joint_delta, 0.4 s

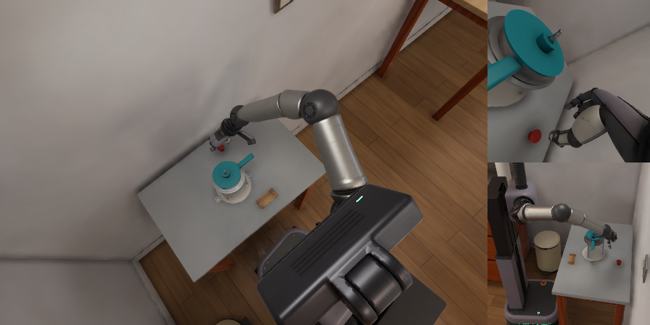R joints 119 29 26 85 2 -23 -94, 577 -115 157, 20 -6 -98, 31 95 1, 31, tips 13 10 104, 13 69 105, 5 37 62, -9 33 56. Torso joints 834. Base. Camera 139 55 1113, 31 -17 -93, -72 -69 -11

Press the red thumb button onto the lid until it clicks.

R258598724368400466129501t500500500i500500500m500500499r500500500 B500500500
